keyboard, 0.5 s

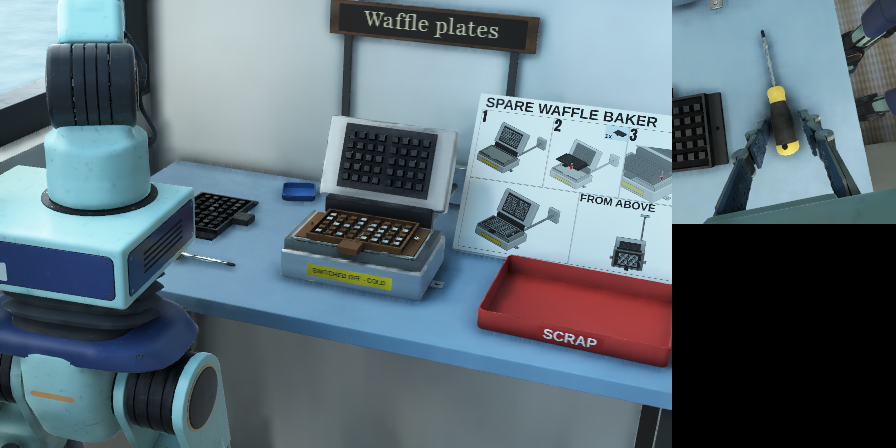R -311 675 1529, 36 93 -10, -25 0 -97, 47. Base. Camera 713, 1 39 92, 100 -4 0

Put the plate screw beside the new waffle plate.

> d75 r48 s12 i1 e1 j4 x28
